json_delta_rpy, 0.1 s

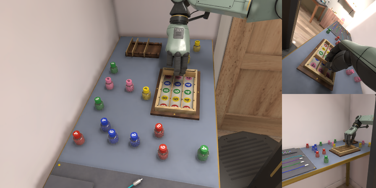R 242 357 58, -5 8 -100, -93 36 8, 0, tips 20 48 149, 30 66 149, 9 65 150, -14 52 67. Base. Camera -350 592 574, 70 -9 -71, -21 -97 -8

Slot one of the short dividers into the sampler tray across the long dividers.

{"arm": {"position": {"x": 0.1, "y": -0.2, "z": -1.5}}}
